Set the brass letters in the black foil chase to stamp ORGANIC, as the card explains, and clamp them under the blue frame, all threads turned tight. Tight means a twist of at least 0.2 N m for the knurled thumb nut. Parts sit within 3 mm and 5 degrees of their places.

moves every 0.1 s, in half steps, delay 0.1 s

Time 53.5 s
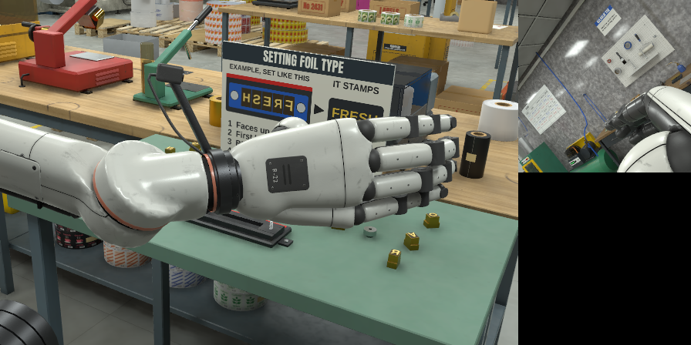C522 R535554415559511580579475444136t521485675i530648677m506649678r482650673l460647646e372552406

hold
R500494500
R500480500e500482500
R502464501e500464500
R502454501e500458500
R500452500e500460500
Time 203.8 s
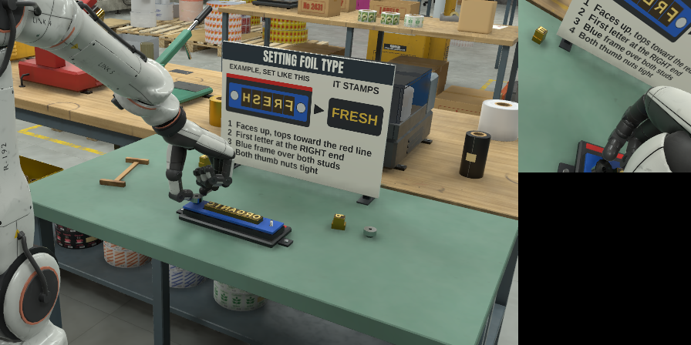C522 R474628528500600499574500567007t524546654i525586656m509562603r486557592l470556583e422519415

R499502498500542500500t500503499m500500496r500501497l500501497
R497502497500566500500r500501497
R497502497498584499500t501503499
R495504496498594499500i501496499m500500499
R494504498498598501500
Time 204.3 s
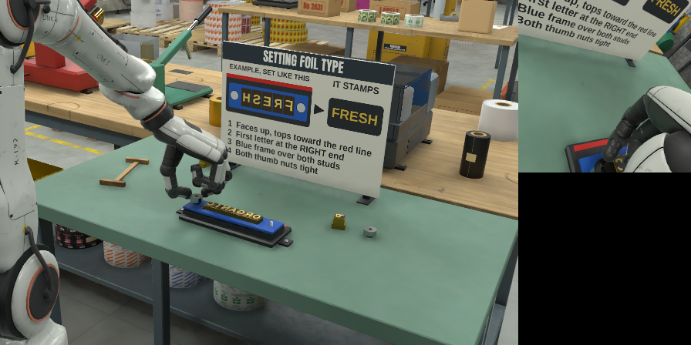C522 R474628528500600501598500519006t524546654i525586656m509562598r486558587l470557579e424520423

R494504498496600501500t501503499i501496499m500500498r500501499l501500499
R494504500496604501500t501504498i501495498m500500498r499501498l500500498
R494506500497606503500m500500497r499501497
R494506500497608503500t501505498i501494497r500501497l500501498
R494506500497610503500i500493498m500501497r500501497l501501498
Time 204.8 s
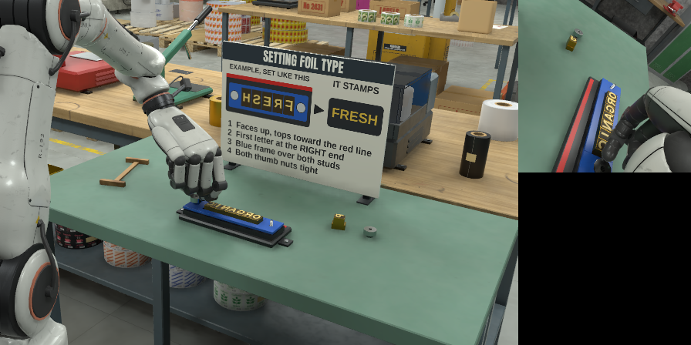C522 R473627528501600501570500429006t525546654i526586656m509562595r486559585l469557577e428527449

R495506503497608503500t500506498r500501497l501501498
R495506503499608504500t500507498i501492497m500501497l500501498
R495506503501608504500t500508497r500501498l500501498
R497506503501606504500m500500497r500501498
R498506501501602504500
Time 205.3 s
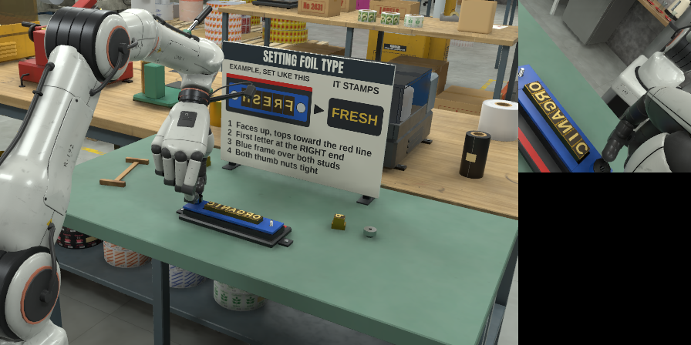C522 R472627529502600500475500403007t525546654i526585656m509563591r486560581l469559574e440540467

R498504501501596504500
R499504502501590502500t500508497m500501499r499501498l500500499
R499504502501572502500t500505498i500495498r500501499
R498504499503540503500t500501500i500499500m500500501r500500501l500500501
Rt500499500i500501500m500499501r500499501l500500501
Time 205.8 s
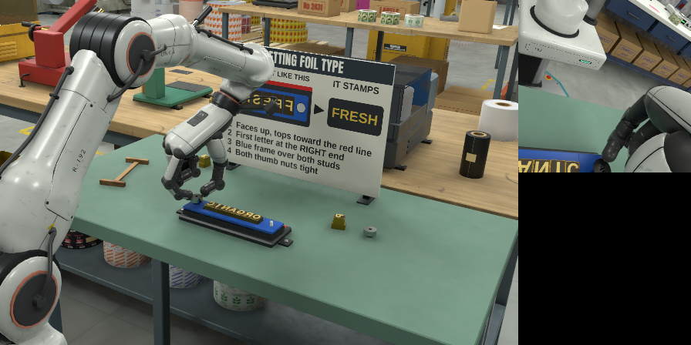C522 R473628529501600498413500450008t525546654i525585656m509564589r486561580l468559573e450541465

R498502499504498501500t500499500i500502500
R498502499502482501500t500498500i500504501
R497500497502452501500t500497500i500504500l501500500
R497500497502426501500t500496500
R497500497500410500500
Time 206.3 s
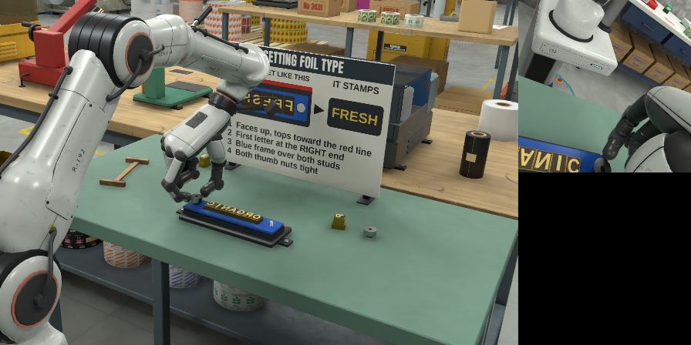C522 R472628529500600501426500433012t525543654i526589656m509563590r486560581l468559574e449541465

R497500497499402498500t500500501i499502500m500499505r500498503l501498503
R497500495499398498500i499502501m500498510r500498506l501498504
R499498496499392498500m500498510r500499505l502496505
R501496496499390498500m500500509r500500503l501497505
R501496496499390498500t499500500r500500503l501498504
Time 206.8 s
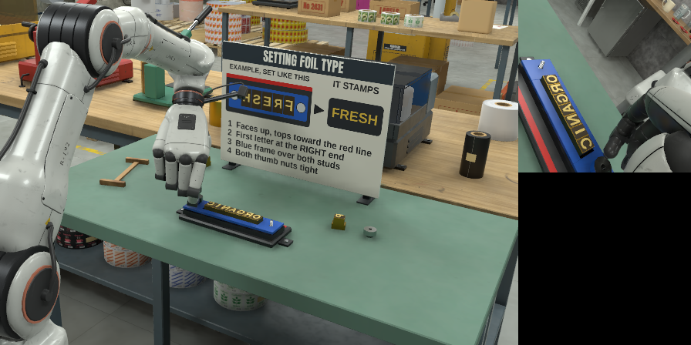C522 R472628529499600501513501401013t525542655i525591656m509561600r486558586l470556579e438538466

R501496496499390496500m499501504r500500503
R501496496499392496500r500500503l501500502
R503496497501392498500r500500503l500500502
R505498497502394499500r500500503l500501502
R502496499502398499500r500500503
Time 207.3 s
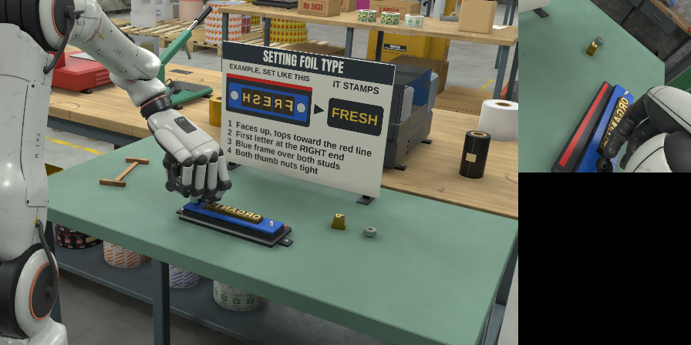C522 R473628528499600499592500461014t524542655i525592656m508562605r486558591l470554583e427526446

R501496498502402499500r500499502l500501501
R502494499502402499500
R502494499504408499500t500504500i500496500
R502496499504420501500t500505500i500495500
R502496499504436501500i500495500
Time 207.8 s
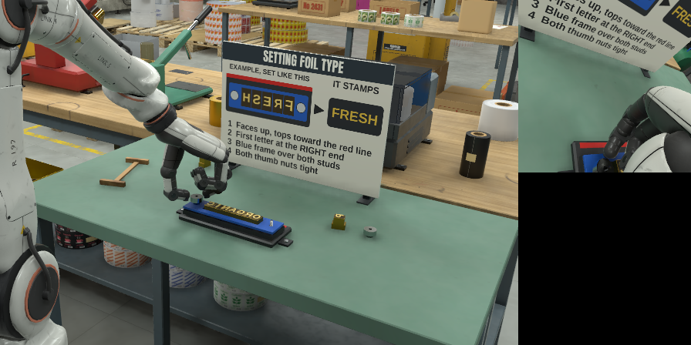C522 R473629528500600498587501549011t524544655i525590657m508562605r486557594l469555584e424520421

R504494499504464499500t500503500i500499500
hold
Rt500500498i500497498
Rt501501498i501495498m500500497r500501497l501501498
Rt501502498i501494498m500500496r500500496l501501496
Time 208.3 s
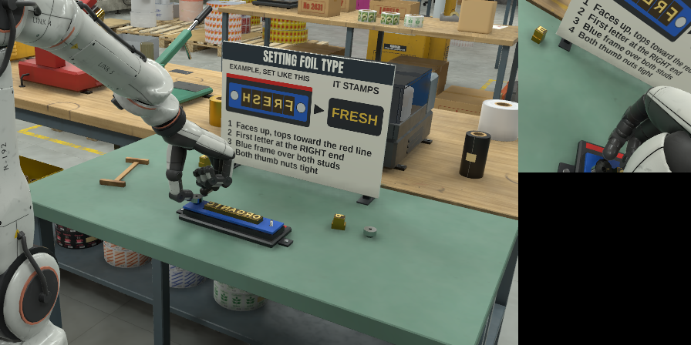C522 R474628528500600499574500567007t524546654i525588656m508562605r486557594l469555584e422519415

Rm500500495r500500496
R498500499500520500500t500504499i500495499m500500495r500500496l500501496
R499502498500546500500t500506498m500500496r500500496l500501497
R497502497500570500500i501494498m500500496r500501496l500501497
R497502497498586499500t501507497m500500496r500501496l500501497
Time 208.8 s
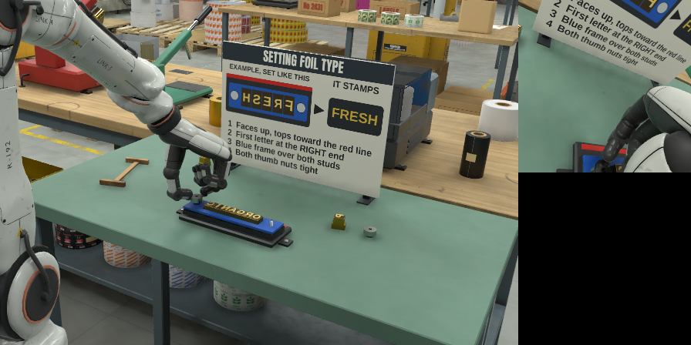C522 R474628528500600500588500548007t524546655i525586656m509562597r486557587l470557578e423519417

R495504496498596501500t501507497i501493497m500501496l500501497
R495504496498598501500t501508497i501492497m500501497r499501497l500501497
R494504498498600501500t501508496m500501497r499501497
R492504498496606501500t501509496m500501497l500501498
R492506498495608503500r500502498
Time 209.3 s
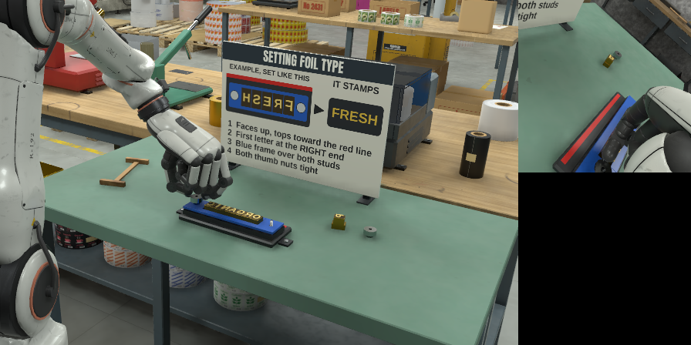C522 R473627528501600502591500459007t524546655i525586657m509563591r486559582l469559574e426523439

R492506500497608503500
R494506500499610504500
R494506500499610504500
R494506500499608504500
R493506502499608504500
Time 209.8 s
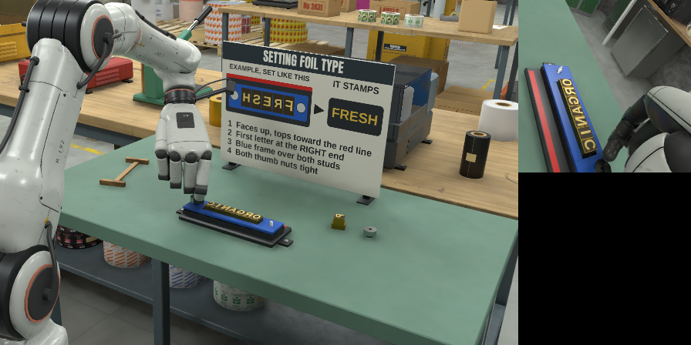C522 R473627528501600500511500401007t525546655i525586656m509563590r486560580l469559573e435536464

R495506503501606502500
R495506503501602502500
R498504501501596504500m500501499r500501499l501500499
R499504502501588504500
R500502500503566503500t500504499i500496499
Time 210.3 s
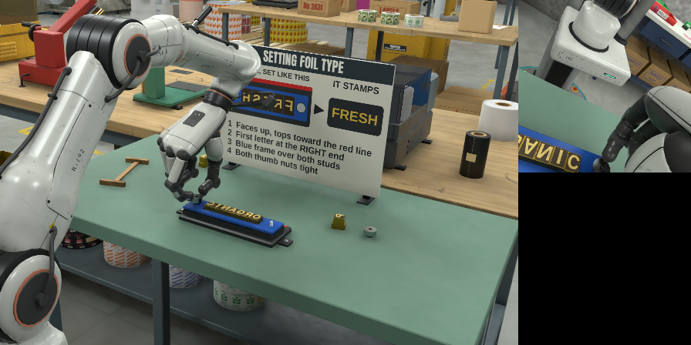C522 R472628529501600499431500428007t525546654i525585656m509564590r486561580l469560573e447542467

R498502499503534503500t500500501i500499500m500499501r500499501l500500501
Rt500499500i500501500
R498502499502496501500t500498500i500503500
R499502498502476501500t500497500
R497500495502446501500t500497500i499504500
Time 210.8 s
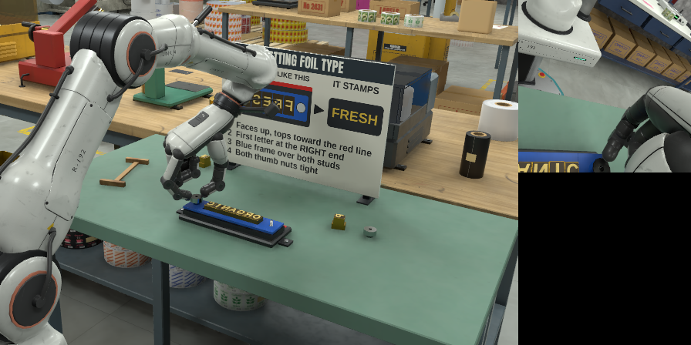C522 R472628530500600499414500450009t524544654i525587656m509563590r486560581l469560573e450541464

R495500494502422501500i499504500m500500502r500500501l500499501
R495500496501408498500m500499506r500499503l501498503
R497500497499400498500m500500508r500499505l500499504
R499500498499396498500m500500509r500499504l501498507
R499498496497394497500m500499508l500500505
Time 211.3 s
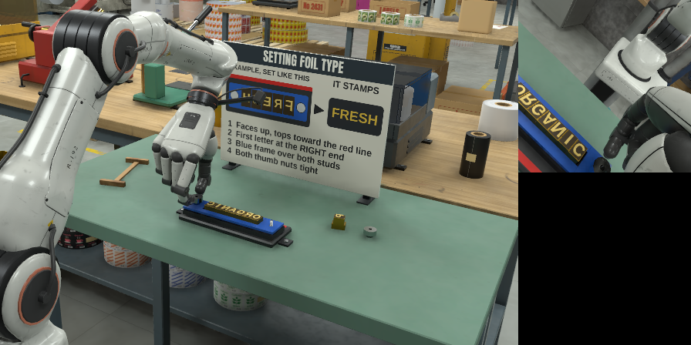C522 R472628529499600501477501403014t524542654i525591656m509563597r486559585l469558577e443541468

R500498494497392497500r500500503l501500502
R501496496499390498500m500500503r499500503l501500502
R501496496501390498500m500500502
R503496497501390498500r500500503l500500502
R503496497501392498500r500500503l500499502
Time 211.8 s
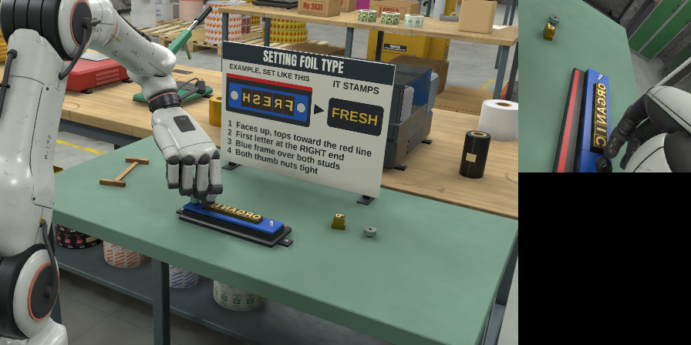C522 R473628528499600500571501430013t524542654i525591656m509561604r486559589l469557582e430530455

R503496497502394499500r500500503
R503496497502398499500r500499502l501499501
R502496499502402499500r500499502l501499501
R502496499504404499500
R502494499504410499500t500505500i500496500
